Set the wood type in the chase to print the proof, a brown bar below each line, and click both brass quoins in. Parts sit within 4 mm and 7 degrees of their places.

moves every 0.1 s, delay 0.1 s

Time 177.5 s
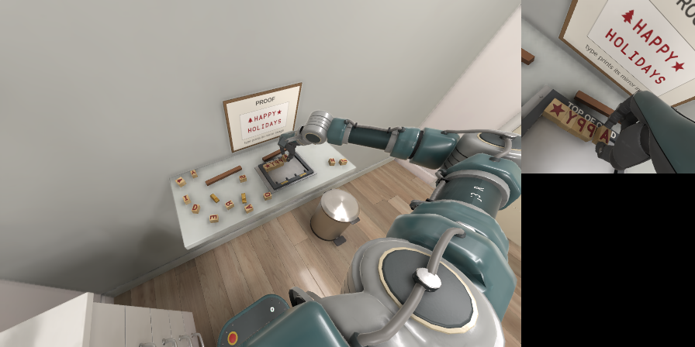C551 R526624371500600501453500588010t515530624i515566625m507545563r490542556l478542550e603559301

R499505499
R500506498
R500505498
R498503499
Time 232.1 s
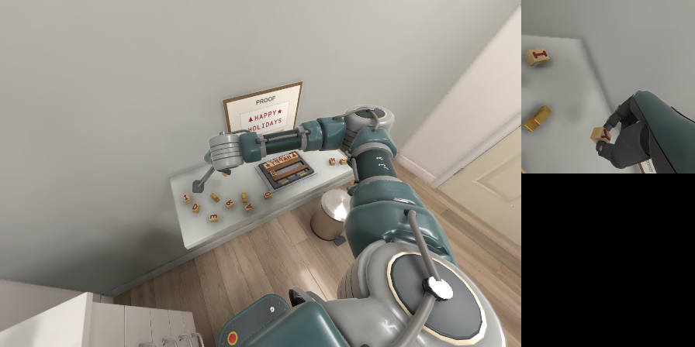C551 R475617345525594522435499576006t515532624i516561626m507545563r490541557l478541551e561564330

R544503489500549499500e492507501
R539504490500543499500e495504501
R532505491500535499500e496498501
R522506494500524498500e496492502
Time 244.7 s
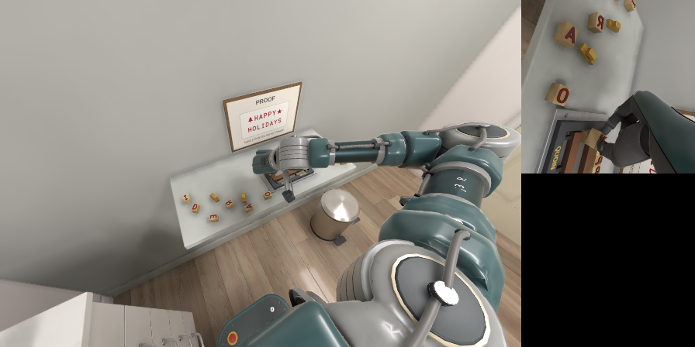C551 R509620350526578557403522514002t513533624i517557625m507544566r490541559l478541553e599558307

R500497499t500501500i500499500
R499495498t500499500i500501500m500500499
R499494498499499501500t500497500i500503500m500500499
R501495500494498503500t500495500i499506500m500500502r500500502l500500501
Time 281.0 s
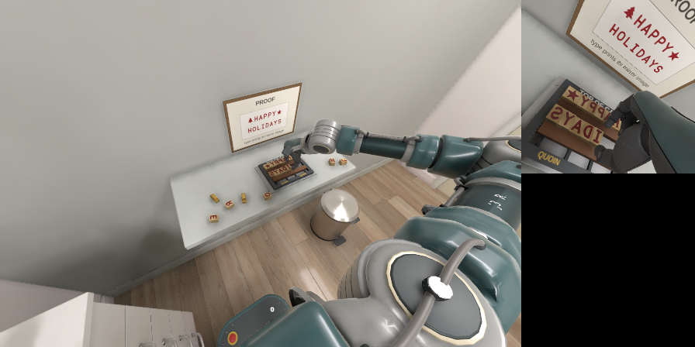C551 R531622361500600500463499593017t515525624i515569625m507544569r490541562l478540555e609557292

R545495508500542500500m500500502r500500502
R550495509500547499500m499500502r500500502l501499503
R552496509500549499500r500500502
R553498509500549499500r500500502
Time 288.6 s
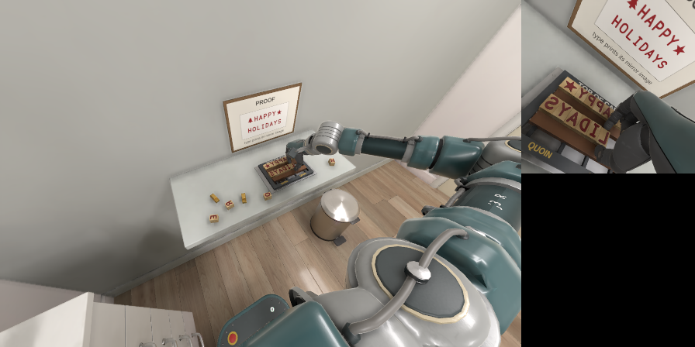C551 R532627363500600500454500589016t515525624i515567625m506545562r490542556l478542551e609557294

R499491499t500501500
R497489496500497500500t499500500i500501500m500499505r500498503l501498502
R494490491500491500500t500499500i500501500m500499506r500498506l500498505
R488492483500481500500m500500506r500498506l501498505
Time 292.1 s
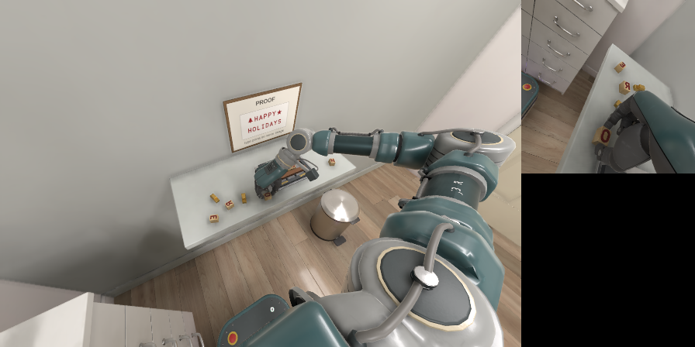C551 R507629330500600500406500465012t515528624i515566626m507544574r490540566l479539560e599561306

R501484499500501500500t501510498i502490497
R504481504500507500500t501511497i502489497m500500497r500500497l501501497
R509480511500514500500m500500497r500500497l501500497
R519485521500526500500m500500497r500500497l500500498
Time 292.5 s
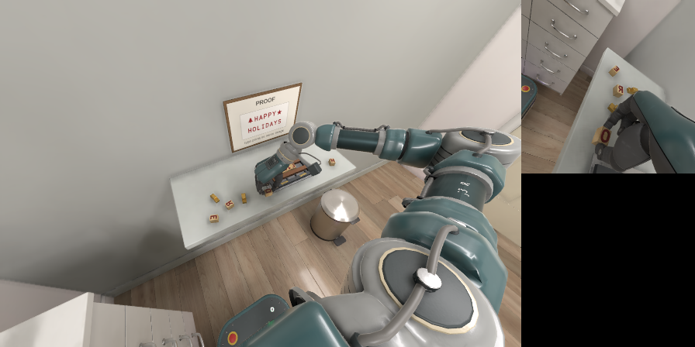C551 R509622331500600500404500471010t515529624i516564625m507544570r490540562l479539556e602559303

R526491530500536500500m500500497r500500497l500500498
R530496535500542500500
R531498536500544500500m500500497r500501497l500501498
R531499536501545499500
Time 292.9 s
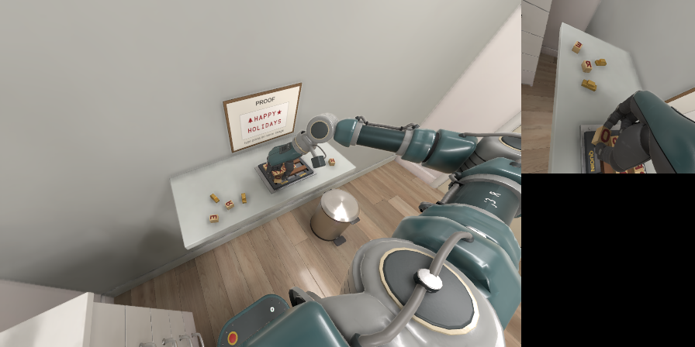C551 R519619345500600499403500524010t515529624i516564625m507544567r491540559l479539554e609556293

R531501536501544499500m500500497l500501498
R529502534501542500500m500501498r499501499
R526504530501538500500
R519506522501527499500
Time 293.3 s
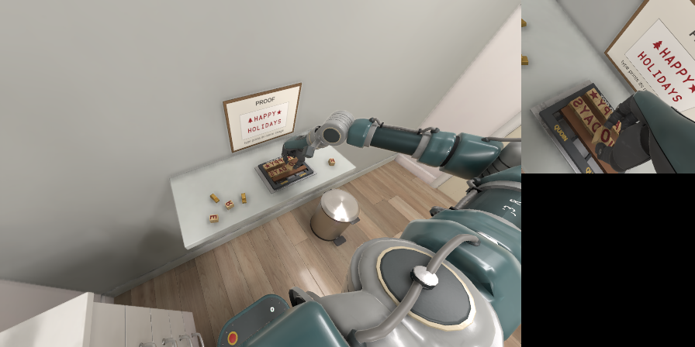C551 R532620360499600499435500576011t515529624i516564625m507544563r490541557l479541551e610555290

R511506513501517499500m500500499r500502499l500501499
R504504505
hold
hold
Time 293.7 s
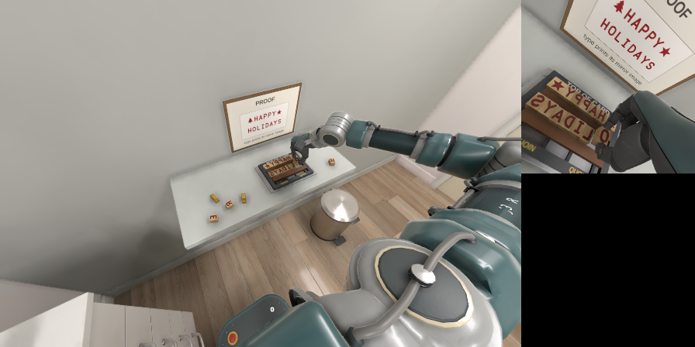C551 R537622365500600500453500588011t515529624i516564625m507545563r490543556l478542551e610556291

hold
R500500499501501501500
R501500499502502502500
R502501498503501502500
R501503498
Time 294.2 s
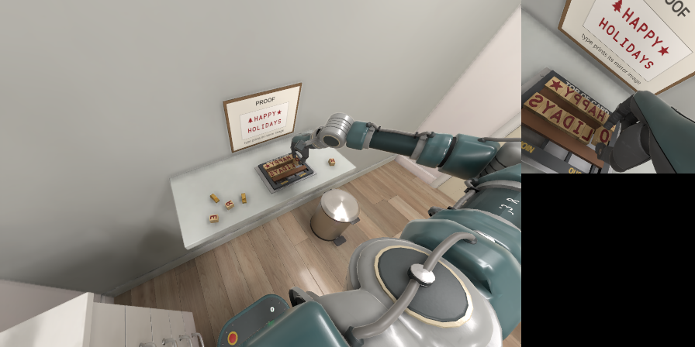C551 R537622366498600502454498589011t515529624i516564625m507545562r490543556l478542550e611555290

R500505499
R499506499
R499505499
R499505499
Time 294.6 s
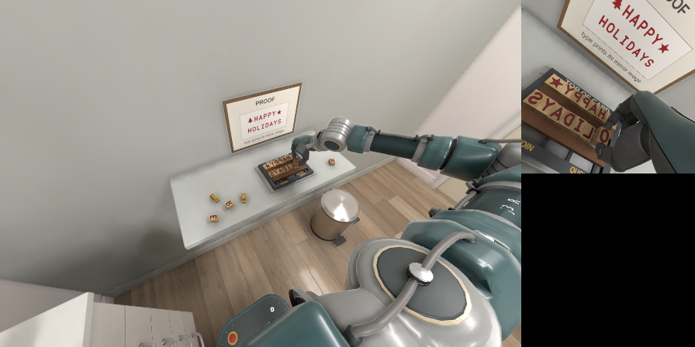C551 R537624365498600503454496589011t515529624i516564625m507545562r490543556l478542550e610556290

R500505499
R499504498
hold
R498501498
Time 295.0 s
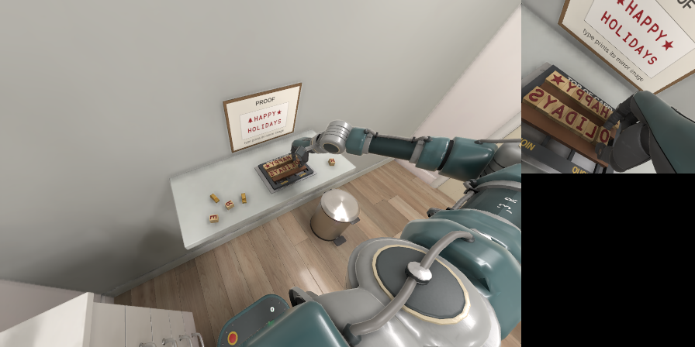C551 R537626365498600503454496589011t515529624i516564625m507545562r490543556l478542550e610556291

R499501498
hold
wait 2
Rt502508498i501492498
Rt500503499i500497499
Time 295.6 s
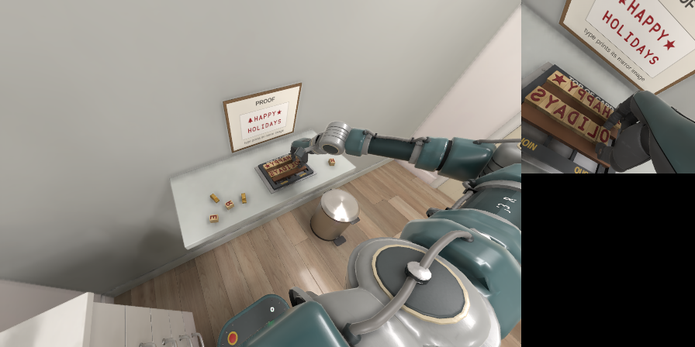C551 R537627365498600503454496589010t515529624i516564625m507545562r490543556l478542550e610556291

Rt500499500i500501500
R499500499t500498500i500501500
Rt500498500i501501500
Rt500498500i500501500
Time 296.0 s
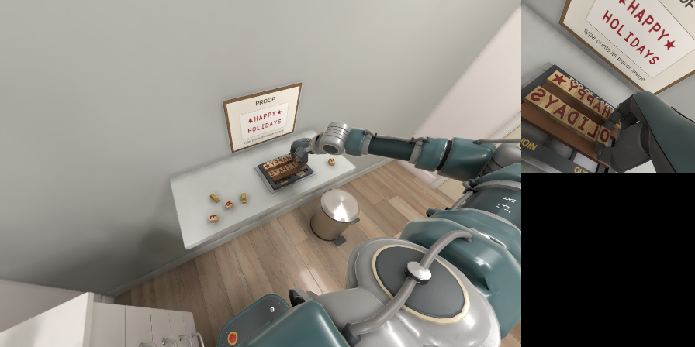C551 R537627365498600503454496589013t515528624i515567625m507545562r490543556l478542550e610556291

Rt500498500i500501500
R500498498t500498500
R500496498
R500492499i500501500m500500502r500499501l500499501
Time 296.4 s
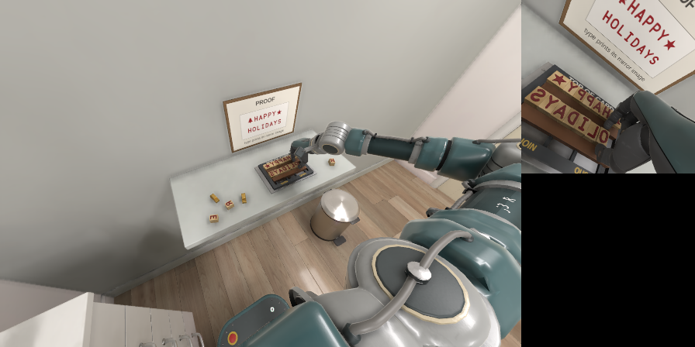C551 R537627365498600503454497589015t515526623i516568625m507545562r490543556l478542550e610556291

R501490499500501500500t500499501m500499506r500499502l501497503
R513489501500505500500t500499501m500498507r500498506l500499504
R527490503499510500500m500499507r500499504l500499503
R544492506499515500500i499501500m499500506r500499507l501500505
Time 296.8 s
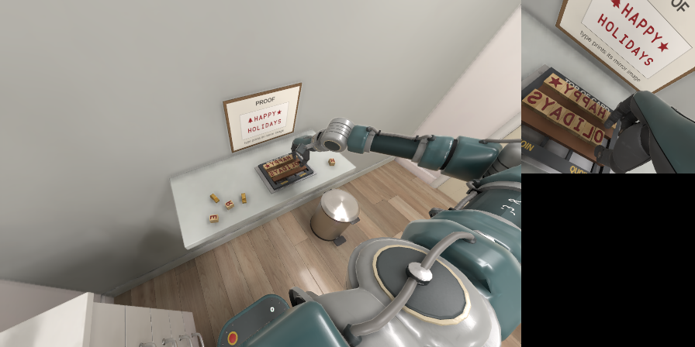C551 R541623366498600503458497591016t515525624i516569625m507543569r490541560l478540554e612554287

R554495508499518499500m500500502e511498478
R559499508499520499500m500500502r500499503l501500504e509501480
R557502508499520499500m500501502r500500501l500500502
R545506506499516499500r500500501
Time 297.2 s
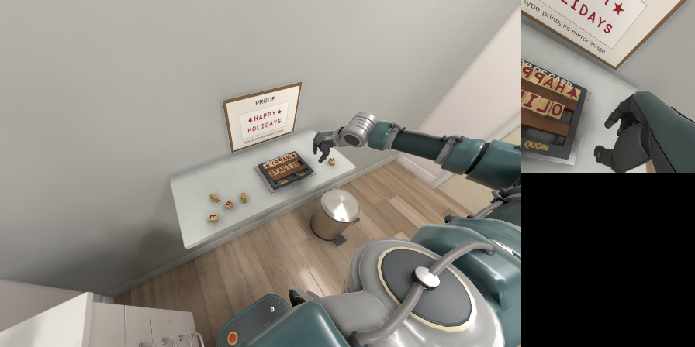C551 R563621370499600501484499599017t515525624i515570625m507543573r490540565l479539559e615553279

R530510504499511499500
R514507502
R505502500500502500500
hold
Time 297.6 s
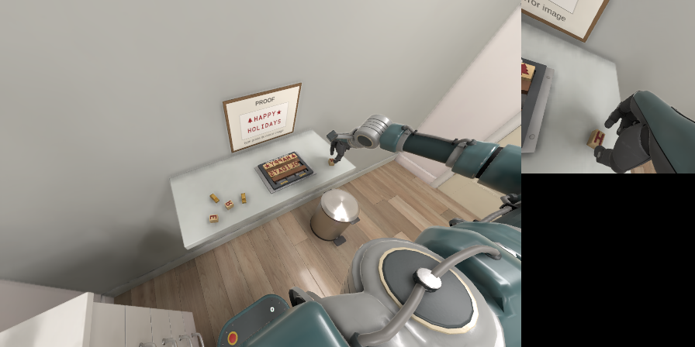C551 R575625372500600500497500600017t515525624i515570625m506544574r490540566l479539559e616553278

R499499498
R499500499
R499504499500499499500
R498509500
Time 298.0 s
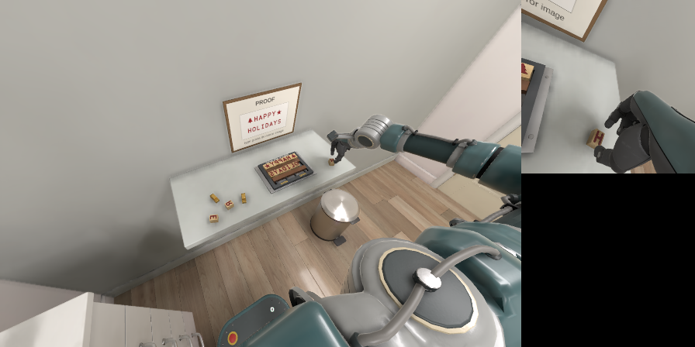C551 R575625372500600500497500600017t515525624i515570625m506544574r490540566l479539559e616553278

R498511500
R499510499501499500500
R499506499
hold
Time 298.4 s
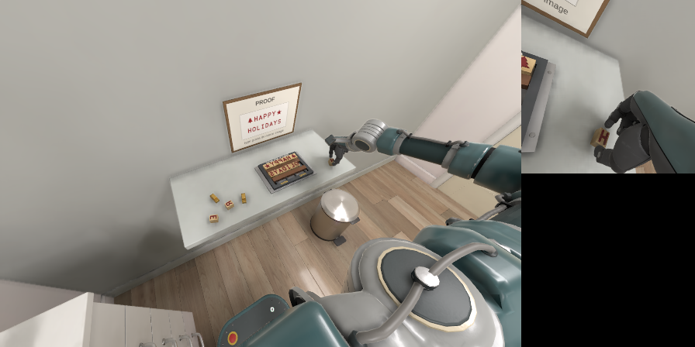C551 R575629372500600500496500600017t515525624i515570625m506544574r490540566l479539559e615553279

hold
R500499498
Rt500503500i500497500
R500500499t500505500i500495500
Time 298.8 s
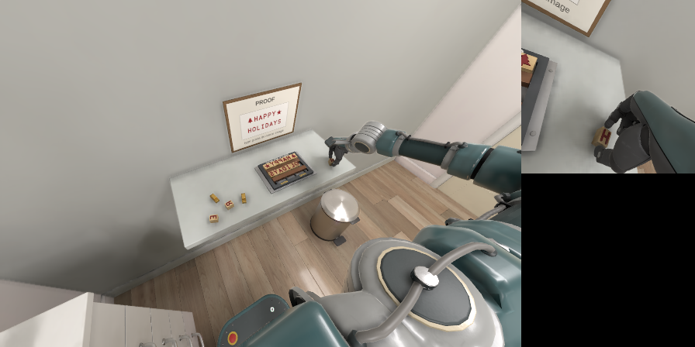C551 R574630372500600500496500600016t515525624i515569625m506544574r490540566l479539559e615553279

R500501499499501500500t500505500i500495500
Rt500505500i500495500
R500499499t500502499i500497499
R500496499t500506498i501493498m500500498r500500498l500500499
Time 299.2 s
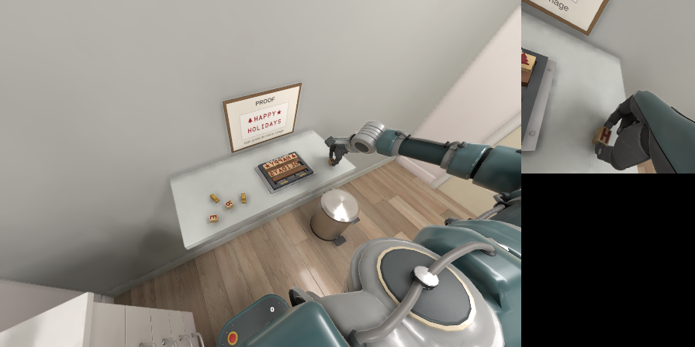C551 R575630372500600499497501600011t515529625i515566626m506544574r490540566l479539559e615553280

R500492499t501510497i502489497m500500497r500500497l500500497
R499487498t501511497i502489497m500500497r500500497l501500497
R497484498501499500500t501511497m500500497r500500497
R487480497500495500500m500500497r500500497l501501498
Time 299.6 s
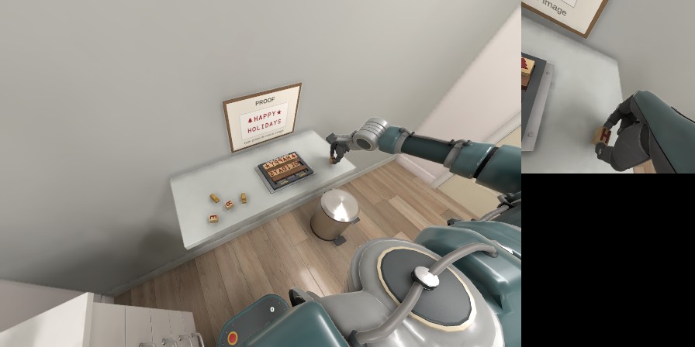C551 R574625372500600500496500600010t515529624i515565625m506544571r490540563l479539556e616553278

R475480496500491500500i501489497m500500497r500500497l500500498
R460485494500485500500m500500497r500500497l500500498
R450493493500481500500m500500497r500500497l500500498
R445499492500480500500
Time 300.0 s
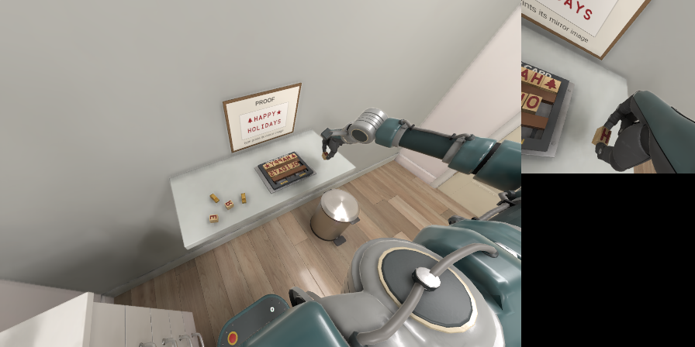C551 R560619370500600500476500597010t515529624i515565625m507544567r490540559l479540554e614553282

R447502492500481500500m500500497r500501498l500501498
R459505493500484500500
R472506495500489500500
R486504497m500501498r499501499l500501499
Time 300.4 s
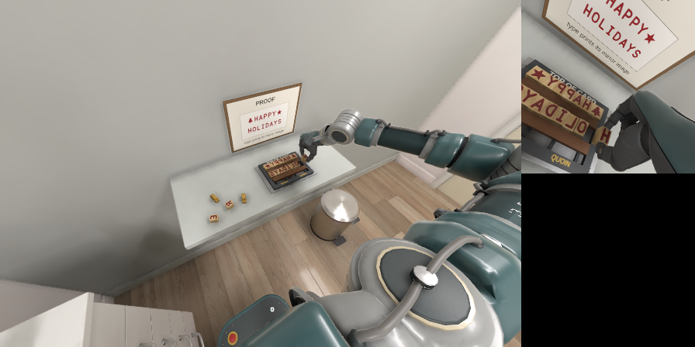C551 R542621367501600500455500589010t515529624i515565625m507544564r491541557l479541552e611555289

R495501498500498501500
hold
Rr500502499
hold
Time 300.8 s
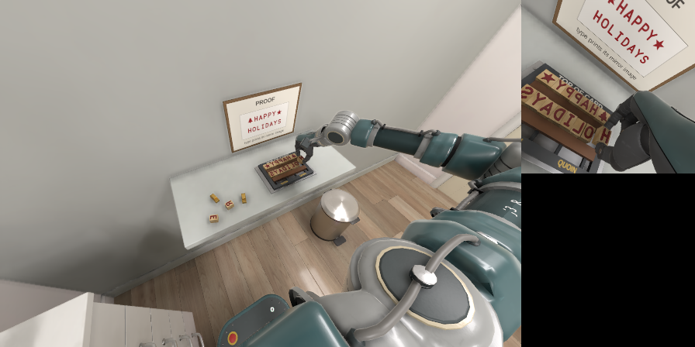C551 R541622367500600500453500588011t515529624i515565625m507545563r490543556l478542551e611555290

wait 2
R500500499501501500500
R500502500
R500504499
R499505499
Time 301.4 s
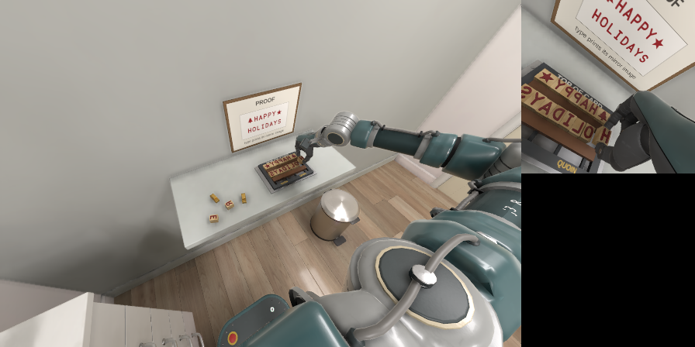C551 R541623368500600500454500589011t515529624i515565625m507545563r490543556l478542551e611555290

R499505498
R499505498
R500505498
R500505499
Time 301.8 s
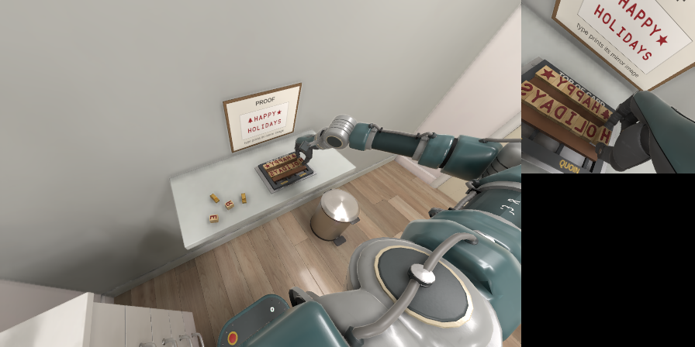C551 R541625367500600500454500589011t515529624i515565625m507545563r490543556l478542551e611556290

R499504499
R499502499
R499501499
R499501499
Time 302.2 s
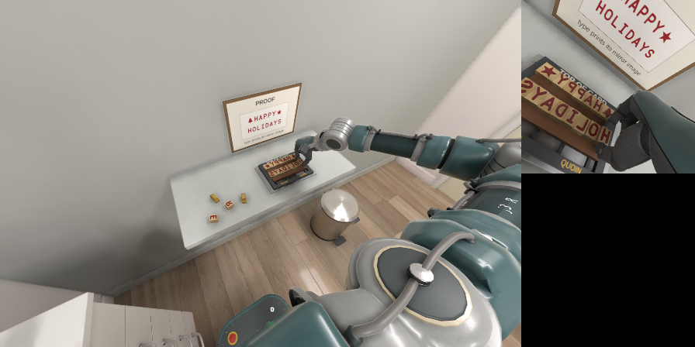C551 R541627368500600500454500589011t515529624i515565625m507545563r490543556l478542551e610556291

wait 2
Rt501507498i501493498
Rt500502500i500498500
Rt500499500i500501500
R500501498t500499500i500502500
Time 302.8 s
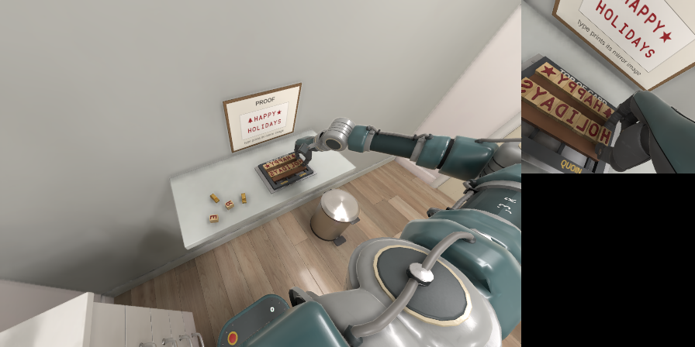C551 R541627368500600501454499589013t515528624i515565625m507545563r490543556l478542551e610556291

Rt500498500i500502500
Rt500498500i500503500
Rt500497500i500503500
Ri500503500
R500500499t500497500
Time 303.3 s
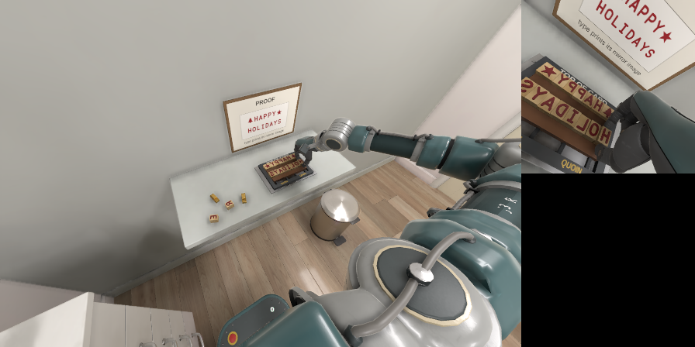C551 R541627368500600501454499589015t515526624i515567625m507545563r490543556l478542551e610556291

R499498499i500503500
R499495499
R499492498i500501500m500500501r500499501l500500501
R498490497500501500500i500499500m500499505r500498504
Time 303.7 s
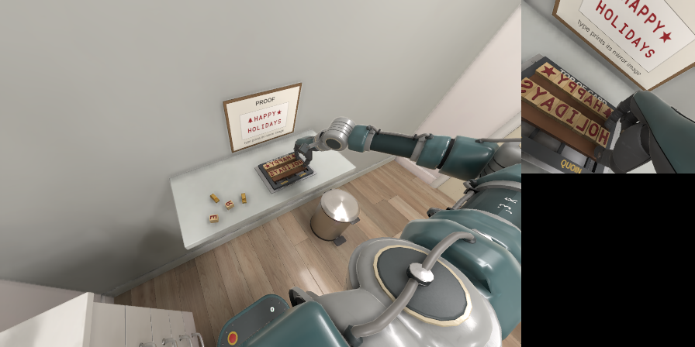C551 R541626368500600500454500589019t515524624i515570625m507545563r490543556l478542551e610556290

R493490495500503499500m500499506l501498505
R485491492500506499500m500500506r500499507l500499503
R472492486500512500500m500500506r500499505l501498505
R460493480500518500500m500500502r500499505l500499504
